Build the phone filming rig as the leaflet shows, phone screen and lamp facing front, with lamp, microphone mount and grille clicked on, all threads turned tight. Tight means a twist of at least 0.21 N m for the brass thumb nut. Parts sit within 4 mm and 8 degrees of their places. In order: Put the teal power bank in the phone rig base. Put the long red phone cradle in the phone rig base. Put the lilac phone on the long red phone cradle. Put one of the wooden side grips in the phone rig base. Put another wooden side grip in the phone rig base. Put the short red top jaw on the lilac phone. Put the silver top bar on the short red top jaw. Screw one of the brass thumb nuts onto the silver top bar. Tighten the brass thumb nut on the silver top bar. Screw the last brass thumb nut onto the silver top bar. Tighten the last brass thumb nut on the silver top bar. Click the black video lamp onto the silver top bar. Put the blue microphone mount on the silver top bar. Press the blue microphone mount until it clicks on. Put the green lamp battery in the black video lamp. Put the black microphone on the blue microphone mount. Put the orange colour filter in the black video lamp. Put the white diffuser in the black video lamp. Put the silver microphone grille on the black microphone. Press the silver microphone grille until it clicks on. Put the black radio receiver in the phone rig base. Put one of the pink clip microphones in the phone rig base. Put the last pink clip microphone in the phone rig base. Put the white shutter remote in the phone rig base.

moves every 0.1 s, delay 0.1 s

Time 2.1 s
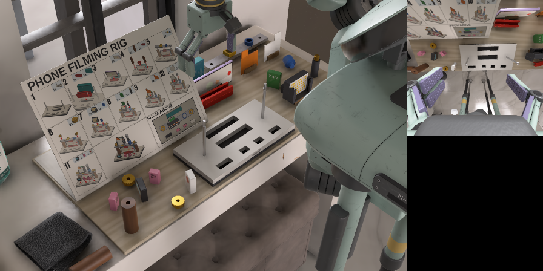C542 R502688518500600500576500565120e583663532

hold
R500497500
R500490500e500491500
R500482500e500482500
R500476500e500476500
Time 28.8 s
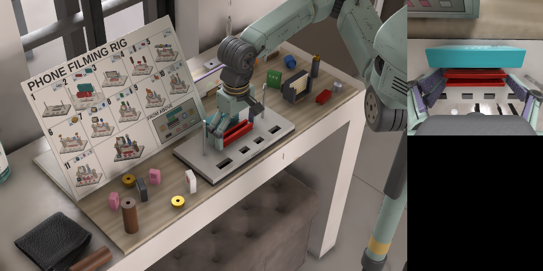C542 R518749525501600501573499568120e588683582

hold
R500483500
R500465501
R500455503500503500500
R498455507500506500460
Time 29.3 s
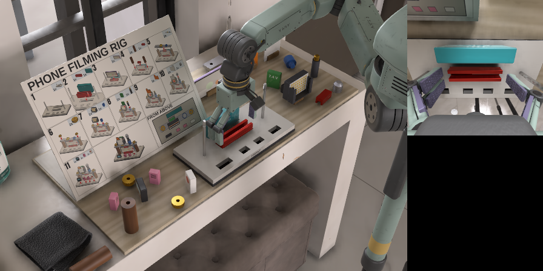C542 R518743526501600501573499568120e588679582

R496462513499511500460
R495468520499517500460
R494477527500522499460
R492483532500527499460
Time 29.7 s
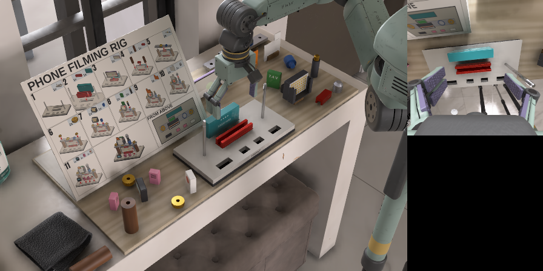C542 R517726531500600500583500556110e592672580

R491489536500531500460
R490492539501533500460e507502501
R490493540501534500460e504505502
R490494540500534500460
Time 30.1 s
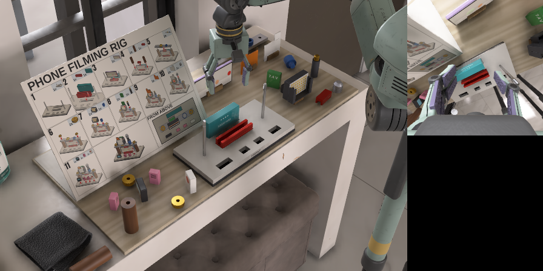C542 R513721545501600500598499518074e596669579

R490493540501533500462
R490493540501533500500
R490495539501533501500
R491498537501531501500
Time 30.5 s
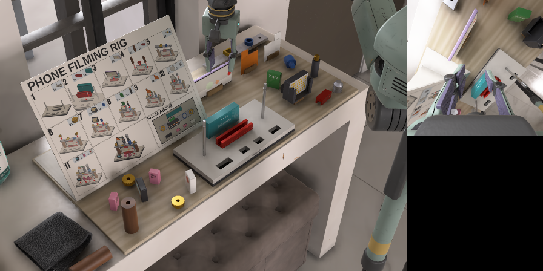C542 R509718561501600499595499470038e597668579

R492503533501527500500
R493508527501523500500
R494517520501518500500
R496523514500512501500
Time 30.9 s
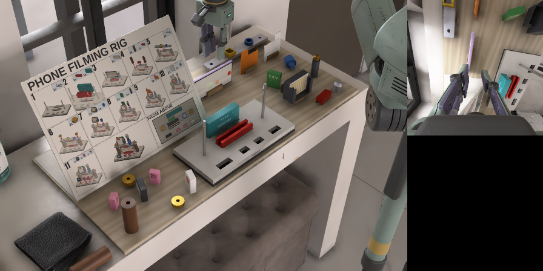C542 R506719575501600499576499435027e595667578

R498527508500507501500
R500525504
R500516500
R500506500
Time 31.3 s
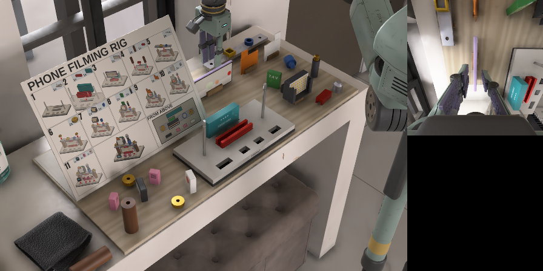C542 R505729579500600499568499427027e595671580

hold
hold
R500500500
R500501500
R500507500
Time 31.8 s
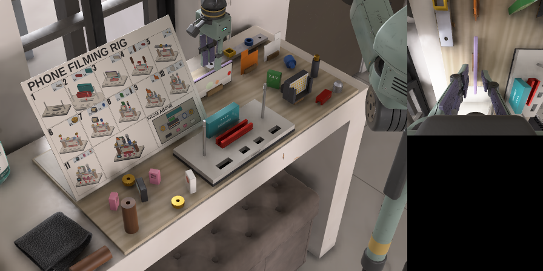C542 R505730579500600500568500427027e595672580

R501513499500501499500
R501517499
R500517500
R500517501
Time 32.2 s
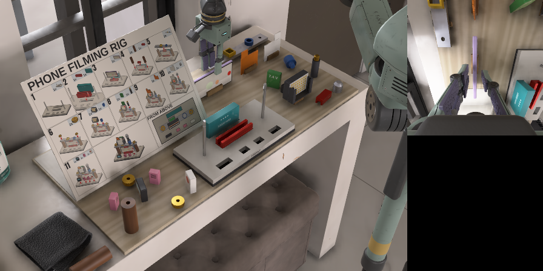C542 R505735579501600500567499426027e595674581

R500516500
R500510500
R500503500
hold
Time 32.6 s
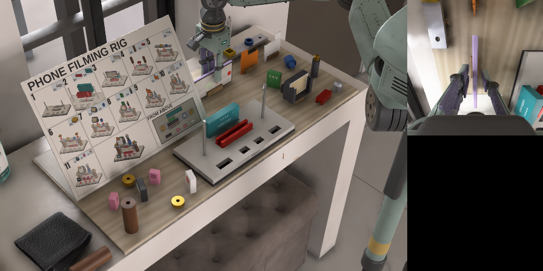C542 R505741579501600499567499426027e595676582

R500500500500500501480
hold
hold
hold
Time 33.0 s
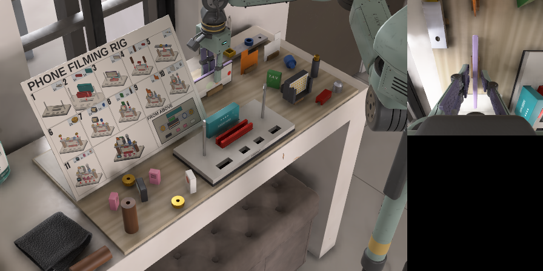C542 R505741579500600500567500426022e596677582

hold
hold
hold
R500500500500500500497
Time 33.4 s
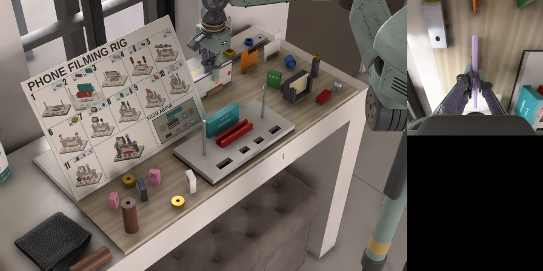C542 R505741579500600500567500426009e596677582

R500500500500500500497
R500500500500500500497
R500500500500500499497
R500500500500500499497
R500500500500500500497
R501500500501500500497
hold
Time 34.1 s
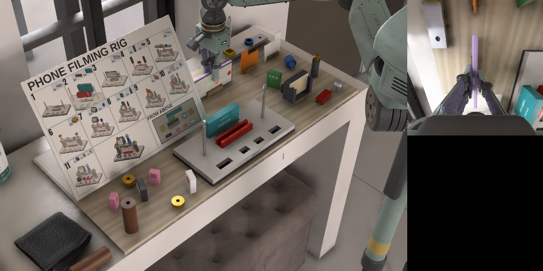C542 R505741579500600499567499426009e595677582

R500500500
hold
hold
R500489500
R500477500500500500500
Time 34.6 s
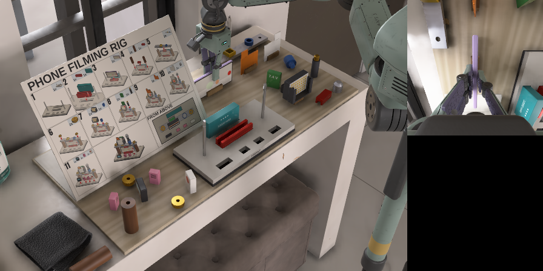C542 R505741579500600500567500426009e595676582

R500460500
R500450500
R499444500
R500446498e495489495
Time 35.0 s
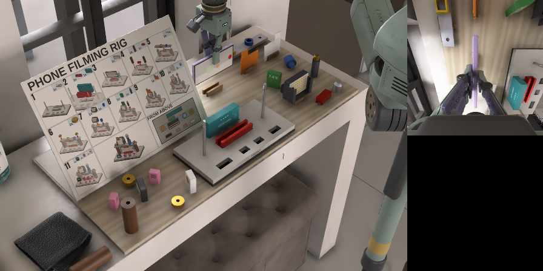C542 R505724579500600500567500426009e596670580

R502453494e495492496
R503463488
R505475479
R507488470
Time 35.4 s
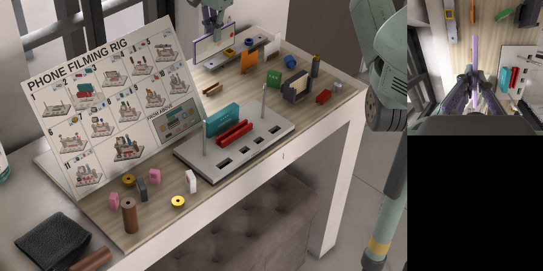C542 R506706575500600500567500426009e594665577

R510501461
R511510455
R512514451e501512506
R513515449e497515507
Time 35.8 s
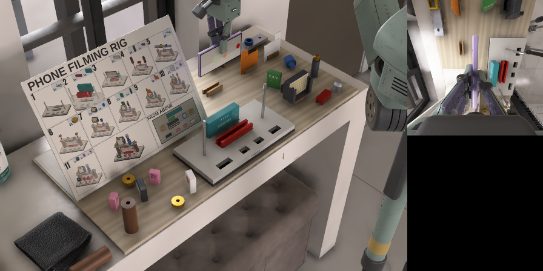C542 R510707559500600501567500426009e597662576

R512516449e496509504
R512517449e495499499
R512518452e492500499
R511520458e486514504
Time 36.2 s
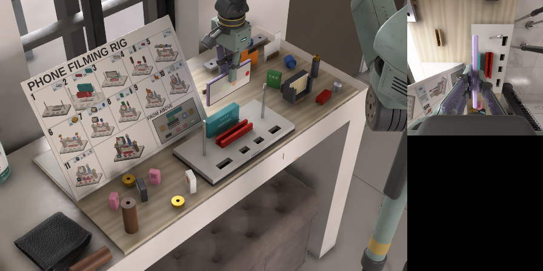C542 R515714538500600501567501426009e596665578

R508524467e484520506
R505527477
R503526489
R501521496
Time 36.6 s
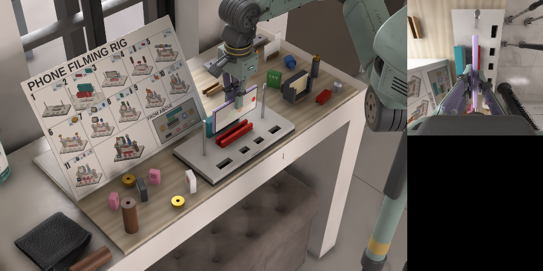C542 R518724526500600500567500426009e591670579

R500513499
hold
R500500500
hold
hold
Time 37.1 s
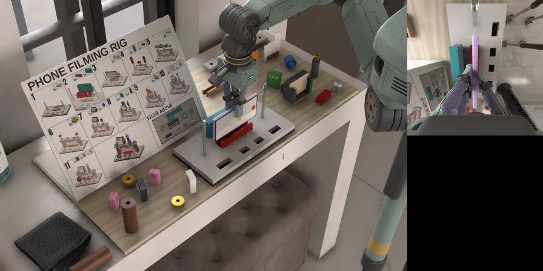C542 R518729525500600500567500426009e590673580

R500501500
R500503500500499500500
R500506500
R500508500
R500506500
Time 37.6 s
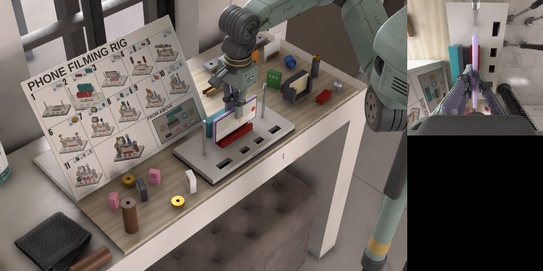C542 R518730525500600500568500427009e590673580

hold
hold
hold
R500504500
R500508500
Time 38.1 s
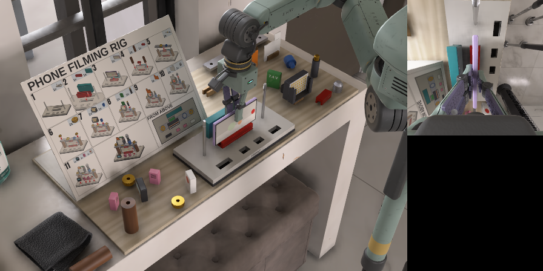C542 R518732525500600500568500427009e590674580

R500506500
R500502500500500500510
hold
hold
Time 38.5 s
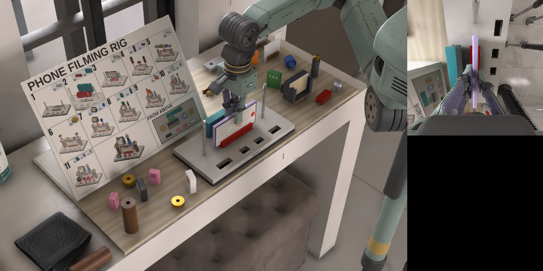C542 R518734525500600500568500427009e590675581

hold
hold
hold
R500489501
R499476500
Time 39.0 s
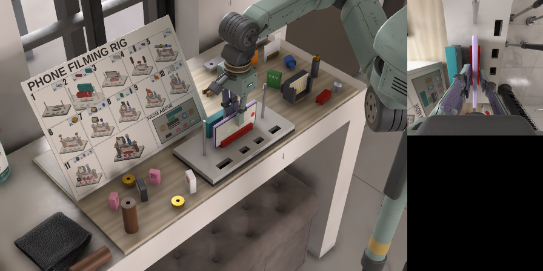C542 R518734525500600500568500427019e590675581

R498463498
R495458494500500500531
R489463488
R483472480
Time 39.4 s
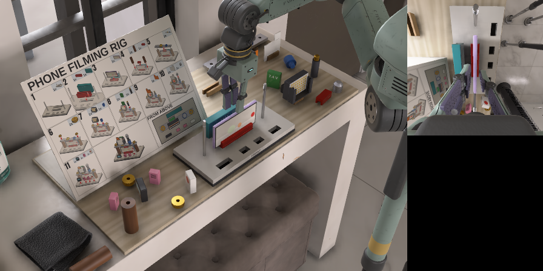C542 R517721525500600500568500427019e589669578

R476484472e460495487
R471492466e450505486
R467499462e448504482
R466503460
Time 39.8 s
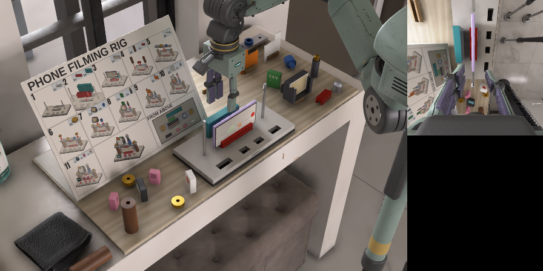C542 R508713514500600500568500427048e575666573

R465504458
R465504459
R464503458
R464504458
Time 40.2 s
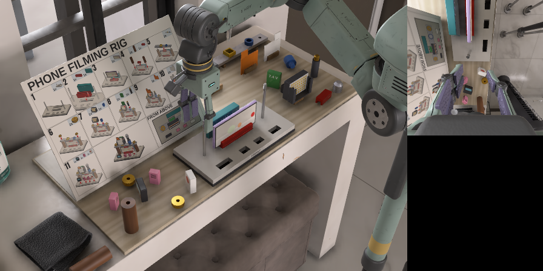C542 R494714497501600500568499427050e555665562

R464504458
R464504459
R464503458
R464504459
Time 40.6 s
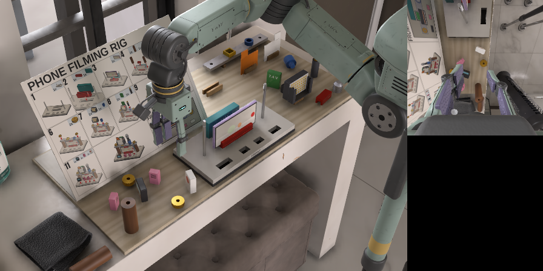C542 R479715480501600500568499427050e539665546

R464505459
R466507462
R471510467
R476515473
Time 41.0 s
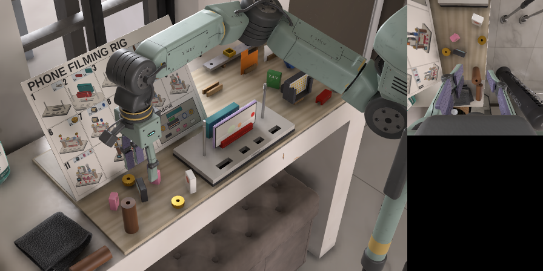C542 R465717463501600500568499427050e526668528

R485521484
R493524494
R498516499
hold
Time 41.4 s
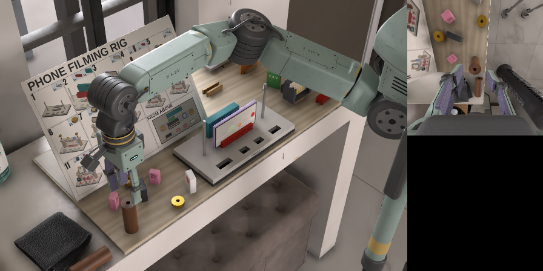C542 R458725455501600500568500427050e521673519

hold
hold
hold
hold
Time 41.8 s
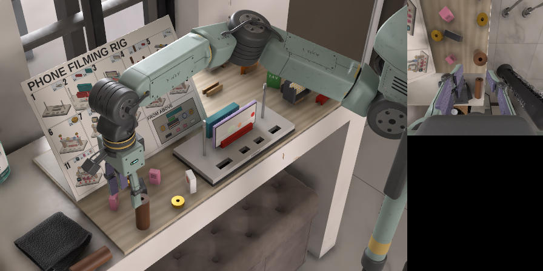C542 R458726455500600500568500427050e521673519

hold
R509494504500501500500
R516491508
R514496507
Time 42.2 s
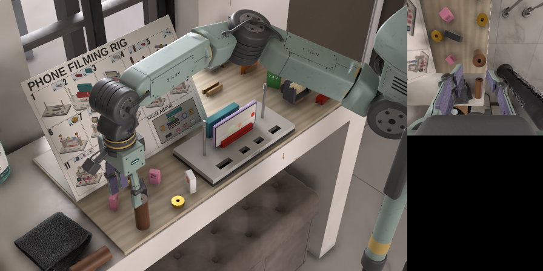C542 R459726456500600500568500426050e522673520

R507506503
R502509500
hold
hold
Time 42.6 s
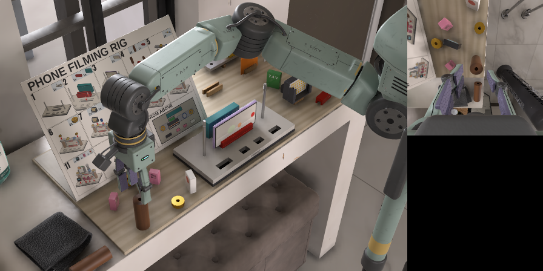C542 R463726457500600500567500426050e524672524

hold
R502503500
R504508500
R503515500
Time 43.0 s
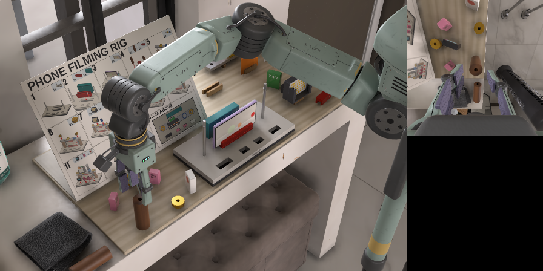C542 R464727457500600500567500426050e524672525

R501520500
R500523501
R500522501
R501514500
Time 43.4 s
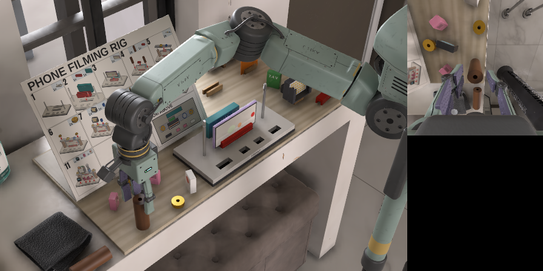C542 R464736457500600500567500426050e523675526

hold
hold
R500500500500500500477
hold
hold
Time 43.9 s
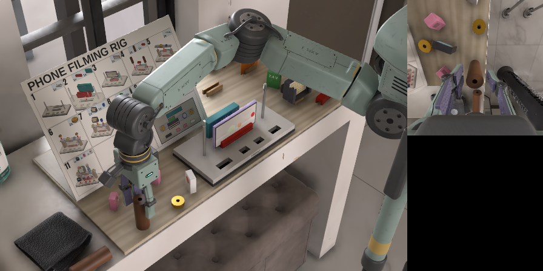C542 R465738457500600500567500426050e523677527

hold
hold
hold
hold
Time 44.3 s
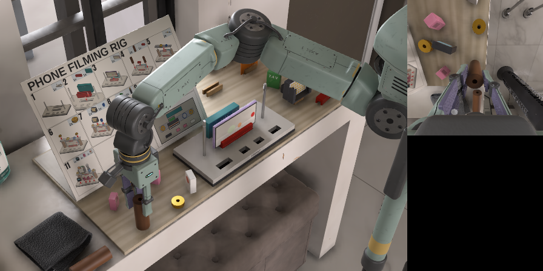C542 R465738457500600500567500426030e523677527

hold
R503486505
R508472512
R516464524
R523466533
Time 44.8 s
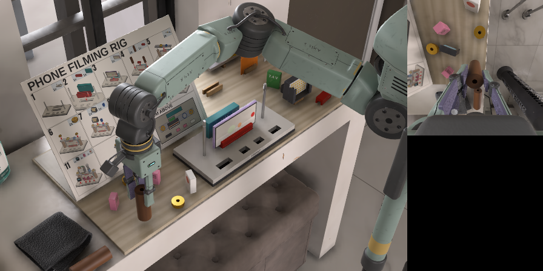C542 R467731461500600500567500426030e524674529

R526468540
R529468542
R530468542e527498537
R529468541e527503535
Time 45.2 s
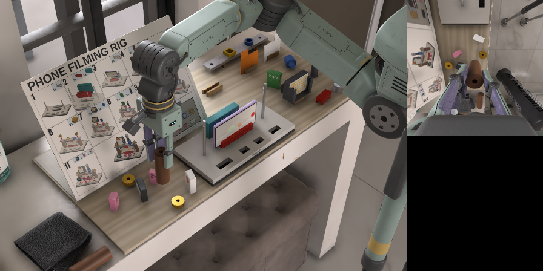C542 R478717477499600500567500426030e535666543

R528470542
R529469542
R529469541
R528471541
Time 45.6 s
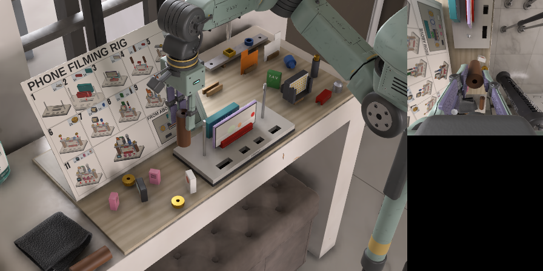C542 R489704493499600500567500426030e548665556

R524479536
R520490529
R512505518
R505516507
